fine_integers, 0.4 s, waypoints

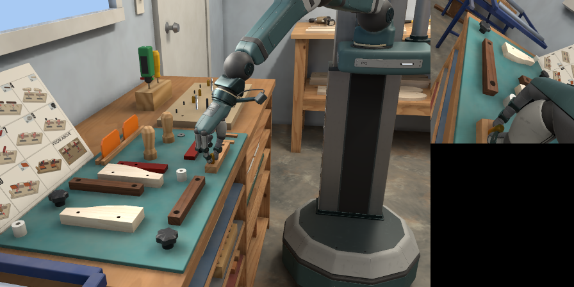R 688 -422 845, 0 0 -100, 82 -58 0, 0, tips 14 34 124, 17 55 125, 7 43 69. Base. Camera 1604 -180 1284, -89 -22 -39, -23 97 -3
68791,-42195,84459,27885,14444,52,0,1409,3442,12377,1684,5530,12515,655,4348,6914,0,0,0

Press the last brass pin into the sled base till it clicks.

68591,-42344,85352,27886,14425,32,0,1812,5040,11877,1929,3997,11866,656,4348,6577,1,-1,2
